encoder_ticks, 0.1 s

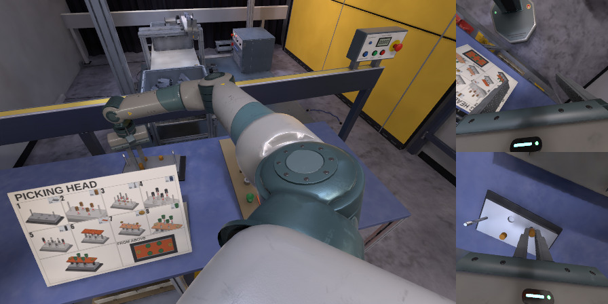R joints 73 49 -87 76 -99 77 -115, 673 -418 78, 0 0 -100, 61 79 0, 17. L joints 86 35 -63 120 -81 113 -94, 498 155 366, 0 0 -100, 0 100 0, 128. Torso joints 809. Base. Head -62 45. Camera 95 -73 717, 33 -63 -70, -89 -46 0
2876,2606,1060,2914,924,2930,743,17,3022,2444,1332,3410,1129,3334,976,128,809,0,0,2048,1338,2555

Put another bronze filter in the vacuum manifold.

2870,2605,1059,2911,921,2922,742,0,3022,2444,1332,3409,1129,3334,976,128,809,0,0,2048,1339,2556
